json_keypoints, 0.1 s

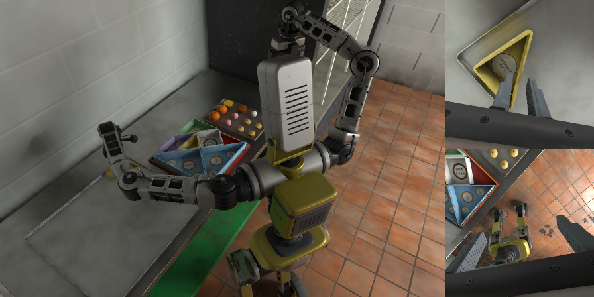R 363 -176 432, 0 0 -100, 0 -100 0, 110. L 496 506 64, 0 0 -100, -97 23 0, 22. Base. Camera -485 455 1031, 65 -28 -70, -41 -91 -1
{"right": {"points": [362.9, -176.0, 552.5, 362.9, -110.9, 432.5, 362.9, -240.9, 432.4]}, "left": {"points": [495.9, 505.6, 183.6, 475.4, 510.7, 63.6, 516.4, 501.1, 63.6]}, "base": [0.0, 0.0, 0.000]}

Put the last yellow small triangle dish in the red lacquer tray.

{"left": {"points": [495.9, 505.7, 173.6, 475.4, 510.7, 53.6, 516.4, 501.1, 53.6]}}
